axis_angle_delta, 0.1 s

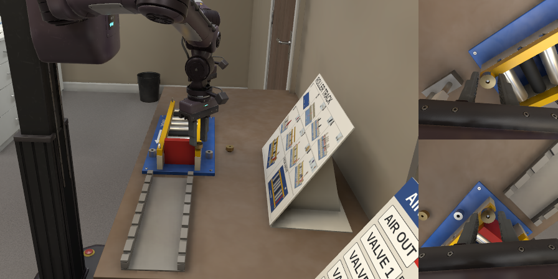R 387 -137 95, 0 0 -100, -66 -75 0, 32. L 387 258 80, 0 0 -100, -61 -80 0, 32. Base. Camera 415 -1182 573, 0 91 -42, 100 1 3

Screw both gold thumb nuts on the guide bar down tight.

right position: 0.0 0.0 -0.1; rotation: 0.00 -0.01 1.00 23.2
left position: 0.0 0.0 0.0; rotation: 0.02 0.17 -0.99 0.1
base: 0.0 0.0 0.0
